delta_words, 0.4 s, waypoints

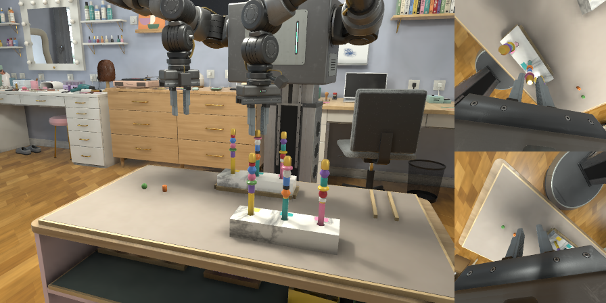R -140 139 1016, 0 100 1, 85 -1 53, 26. L 82 174 894, 0 100 0, -93 0 -36, 24. Base. Camera 355, 0 25 97, 100 0 0

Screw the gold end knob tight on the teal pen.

R right 0 L up 1 ccw 47 close 14 B500500500
